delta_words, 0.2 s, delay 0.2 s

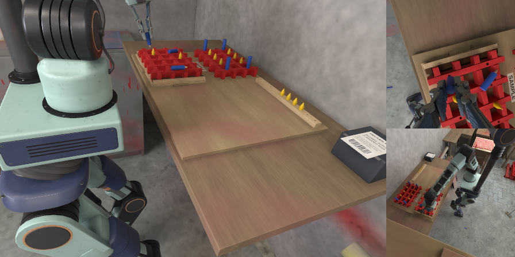R -164 292 1032, 21 97 10, 90 -23 37, 15. Base. Camera 1273, 6 59 80, 100 -10 0

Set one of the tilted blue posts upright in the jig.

R right 12 down 1 away 7 tipnear 6 tipleft 11 close 15
